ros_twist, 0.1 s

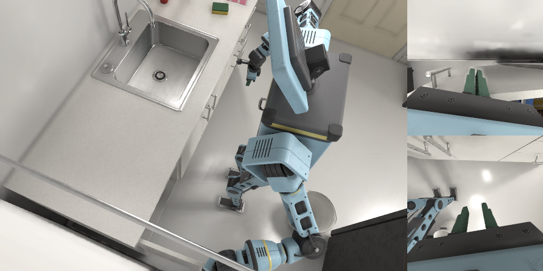R 172 -414 774, 2 1 -100, 17 -98 -1, 30. L 76 651 852, 11 33 -94, 96 -30 1, 4. Base. Camera 199 672 2173, 7 -43 -90, -95 -31 7

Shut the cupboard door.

right_twist: {linear: {x: 0.000, y: 0.000, z: 0.000}, angular: {x: 0.00, y: 0.00, z: 0.00}}
right_gripper: {position: 0.030}
left_twist: {linear: {x: -0.008, y: -0.113, z: 0.001}, angular: {x: -0.05, y: 0.10, z: -0.27}}
left_gripper: {position: 0.007}
cmd_vel: {linear: {x: 0.000, y: 0.000}, angular: {z: 0.00}}
